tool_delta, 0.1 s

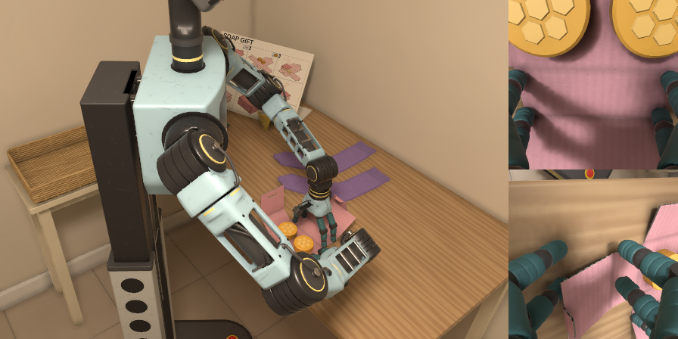R 203 1002 859, -27 88 38, -53 -47 71, 41, tips 19 -29 131, 19 28 131, -19 28 131, -19 -29 131. L 205 1018 1052, 0 100 0, -61 0 79, 110, tips 19 63 131, 19 -63 132, -19 -63 131, -19 63 132. Base. Camera 1032, 2 61 80, 100 -3 0

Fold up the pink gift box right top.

R499505498494500500487t500506499i500490498m500490498r500510498 L501503508500500500485t500499500i500506502m500502501r500495502 B500500500
